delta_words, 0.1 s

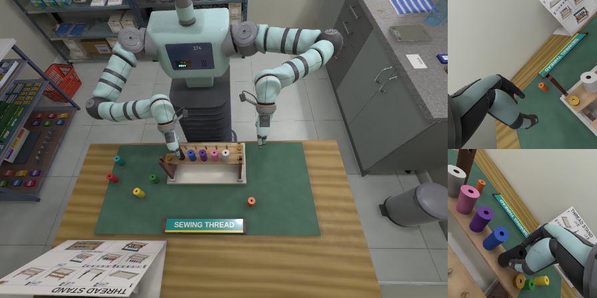R -225 733 386, 0 100 0, 17 0 -99, 13, tips 14 21 104, 13 56 105, 6 37 53. L 98 646 383, 0 100 0, 1 0 100, 25, tips 13 -13 104, 12 -66 105, 5 -36 62. Base. Camera 913, -5 88 48, 100 5 0

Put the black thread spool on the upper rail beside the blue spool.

R down 5 away 1 tipaway 0 close 13t502519495i502482494m500500500 L right 0 open 1t500500500i500501500m500500500 B500500500
